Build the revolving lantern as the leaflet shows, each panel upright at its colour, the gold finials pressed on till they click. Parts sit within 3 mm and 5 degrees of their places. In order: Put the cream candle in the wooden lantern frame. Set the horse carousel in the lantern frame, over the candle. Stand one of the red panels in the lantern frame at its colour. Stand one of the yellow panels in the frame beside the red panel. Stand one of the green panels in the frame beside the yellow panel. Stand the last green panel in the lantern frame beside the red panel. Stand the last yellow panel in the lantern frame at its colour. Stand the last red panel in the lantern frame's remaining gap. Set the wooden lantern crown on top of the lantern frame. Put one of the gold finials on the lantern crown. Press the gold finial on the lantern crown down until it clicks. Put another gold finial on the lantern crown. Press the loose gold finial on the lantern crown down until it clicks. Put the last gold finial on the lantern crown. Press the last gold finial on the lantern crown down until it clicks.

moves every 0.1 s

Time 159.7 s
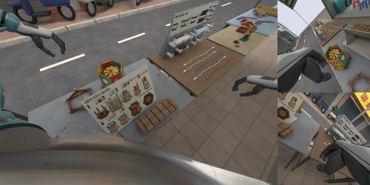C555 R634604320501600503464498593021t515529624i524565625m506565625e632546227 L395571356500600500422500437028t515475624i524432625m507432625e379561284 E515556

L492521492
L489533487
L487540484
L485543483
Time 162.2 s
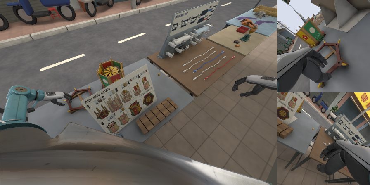C555 R634604320501600503464498593021t515529624i524565625m506565625e632546227 L369650326500600500423500437028t515475624i524432625m507432625e388591257 E515556

L500517500
L500516500
L500513500
L500508499
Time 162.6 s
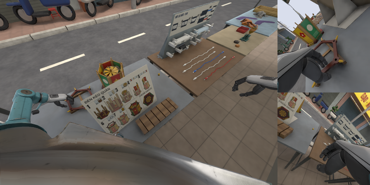C555 R634604320501600503464498593021t515529624i524565625m506565625e632546227 L369656326500600500423500437028t515475624i524432625m507432625e389592259 E515556

hold
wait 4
L500500501
hold
hold
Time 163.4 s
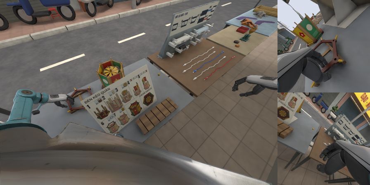C555 R634604320501600503464498593021t515529624i524565625m506565625e632546227 L369657326500600500423500437028t515475624i524432625m507432625e389592260 E515556

hold
L499500500t500495500i500504500m500505500
hold
L500500500t500495500i500504500m500505500
Lt500496500i500505500m500505500
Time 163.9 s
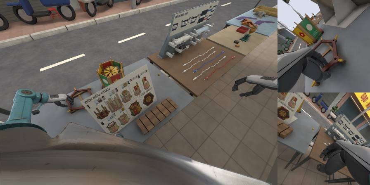C555 R634604320501600503464498593021t515529624i524565625m506565625e632546227 L369657326500600500423500437019t515470624i524436625m507437625e389592260 E515556

Lt500496500m500505500
Lt500496500i500505500m500505500
Lt500496500i500505500m499506500
Lt500501500i500505500m499501500
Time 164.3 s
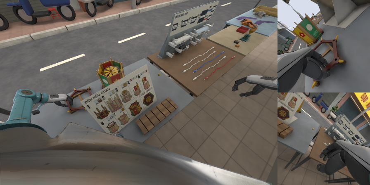C555 R634604320501600503464498593021t515529624i524565625m506565625e632546227 L369657326500600500423500437011t515468625i524441626m507441626e389592260 E515556

Lt500496499i499502500m499503499
Lt501485495i498505498m500506496
Lt503475491i498509496m500511495
Lt503473489i498511495m499512494
Li498512495
Lm499513494
